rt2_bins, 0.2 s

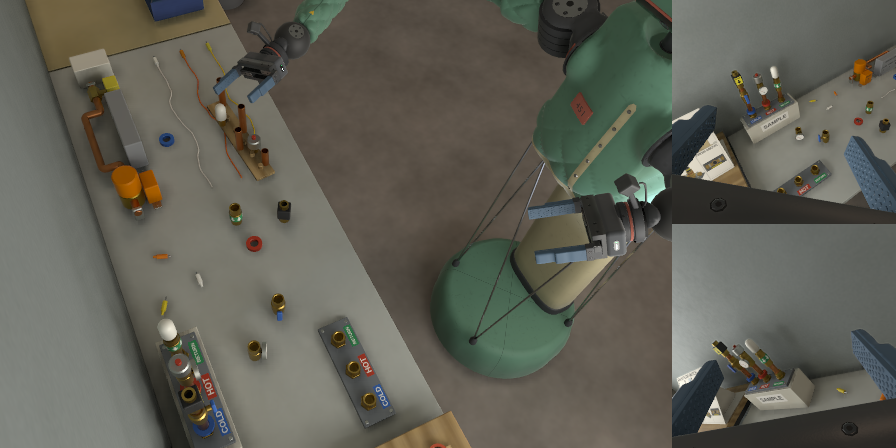R 852 -415 433, 88 47 -4, 42 -81 -42, 110. L 567 257 661, 82 -42 -38, -55 -75 -38, 110. Base. Camera 1135 555 1523, -27 -44 -86, -90 43 6

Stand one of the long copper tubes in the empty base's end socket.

0 127 85 81 113 141 88 0 128 128 128 128 128 128 0 128 128 128
